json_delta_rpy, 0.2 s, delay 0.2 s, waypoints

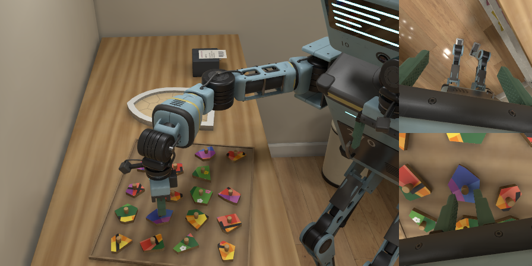R 678 -281 53, 0 0 -100, -55 -84 0, 27. L 350 107 289, 0 0 -100, 0 -100 0, 110. Base. Camera 1142 413 915, -52 -61 -60, -75 66 -1

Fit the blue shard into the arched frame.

{"right": {"position": {"x": 2.5, "y": -2.1, "z": -1.9}, "rotation": {"roll": 0.1, "pitch": -0.1, "yaw": -0.1}}, "left": {"position": {"x": -0.3, "y": -0.1, "z": 0.5}}, "base": {"forward": 0.1, "left": 0.0, "turn_left": 0.0}}
